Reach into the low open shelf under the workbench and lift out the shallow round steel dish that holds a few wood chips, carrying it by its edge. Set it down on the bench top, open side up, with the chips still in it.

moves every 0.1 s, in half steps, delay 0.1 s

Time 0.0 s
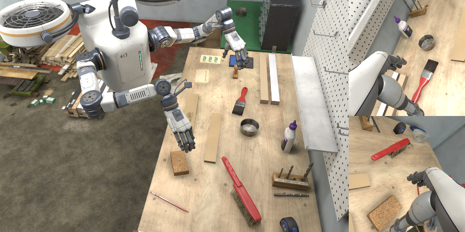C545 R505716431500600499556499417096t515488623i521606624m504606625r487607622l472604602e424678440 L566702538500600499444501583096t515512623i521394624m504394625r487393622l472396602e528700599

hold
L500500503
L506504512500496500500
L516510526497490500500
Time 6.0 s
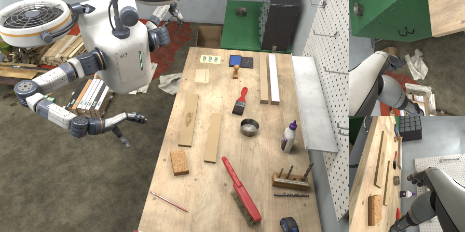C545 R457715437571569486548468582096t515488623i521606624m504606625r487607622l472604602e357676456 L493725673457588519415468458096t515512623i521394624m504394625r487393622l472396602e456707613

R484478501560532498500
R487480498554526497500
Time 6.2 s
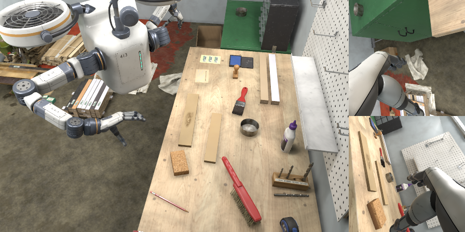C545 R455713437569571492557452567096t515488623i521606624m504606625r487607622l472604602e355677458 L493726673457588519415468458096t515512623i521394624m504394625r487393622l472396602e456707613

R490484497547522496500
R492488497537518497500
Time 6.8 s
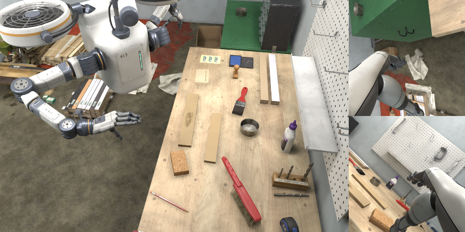C545 R452707438572569510566428522096t515488623i521606624m504606625r487607622l472604602e350679463 L493726673457588519415468458096t515512623i521394624m504394625r487393622l472396602e456707613

hold
hold
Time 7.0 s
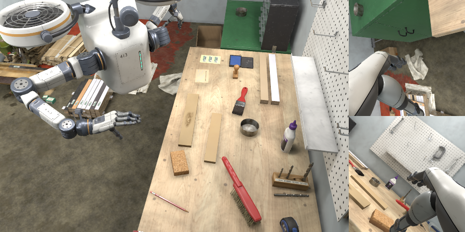C545 R452707438572568511566427521096t515488623i521606624m504606625r487607622l472604602e350679464 L493726673457588519415468458096t515512623i521394624m504394625r487393622l472396602e456707613

R500502500 L500502500
R500508500e501508498 L500508500e500508500
R500516500e501516498 L500516500e500516500
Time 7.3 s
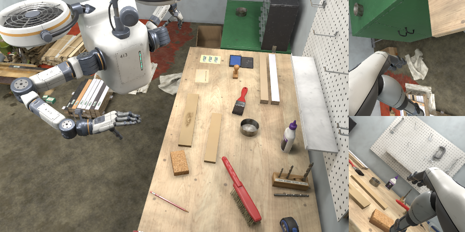C545 R452707438572568511566427521096t515488623i521606624m504606625r487607622l472604602e350679464 L493726673457588519415468458096t515512623i521394624m504394625r487393622l472396602e456707613

R500520500e501522498 L500522500e500522500
R500526500e501528498 L500526500e500528500
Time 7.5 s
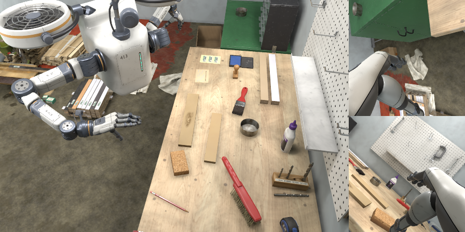C545 R452709438572568511566428521096t515488623i521606624m504606625r487607622l472604602e350681463 L493727673457588519415468458096t515512623i521394624m504394625r487393622l472396602e456709613

R500534500e500534500 L500534500e500534500
R500538500e501538498 L500538500e500538500
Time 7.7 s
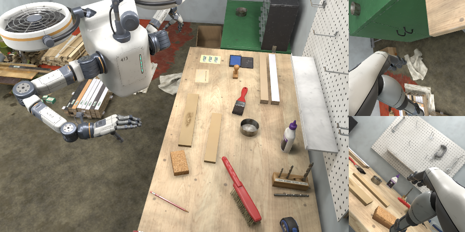C545 R452713438572568511566428521096t515488623i521606624m504606625r487607622l472604602e350683463 L493731673457588519415468458096t515512623i521394624m504394625r487393622l472396602e456712612

R500544500e501540498 L500544500e498542499
R500550500e502540497 L500550500e500546497
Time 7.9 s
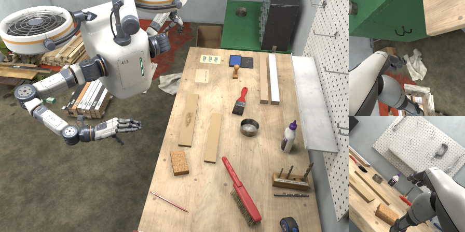C545 R452717438572568511566427521096t515488623i521606624m504606625r487607622l472604602e350688463 L493736673457588519415468458096t515512623i521394624m504394625r487393622l472396602e456716612

R500548500e502540497 L500546500e500544497
R500540500e501540498 L500538500e500538500
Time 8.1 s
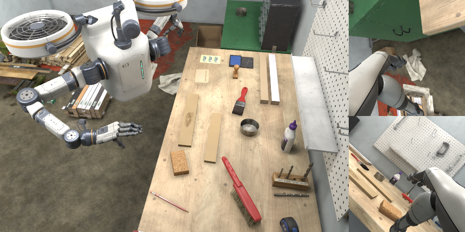C545 R452723438572568511566427521096t515488623i521606624m504606625r487607622l472604602e350692463 L493742673457588519415468458096t515512623i521394624m504394625r487393622l472396602e456721612

R500540500e500540500 L500540500e500540500
R500540500e500540500 L500540500e500540500
